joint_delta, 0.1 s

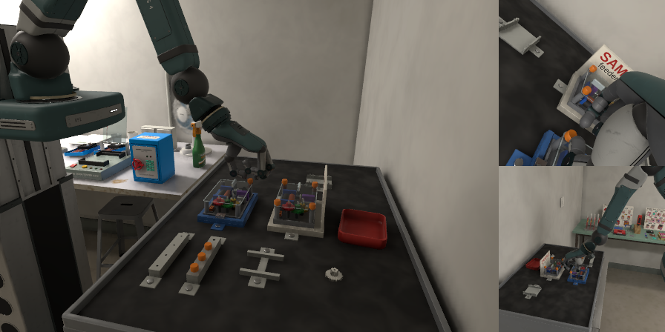R joints 5 34 125 -20 2, 569 -27 51, 6 2 -100, 99 -12 6, 6, tips 18 32 106, 18 62 108, 7 44 74. Torso joints 788. Base. Camera 711 -655 315, -21 92 -33, 97 23 1

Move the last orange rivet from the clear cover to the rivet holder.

R496521496483507501t500500500i500500500m500500500 B500500500
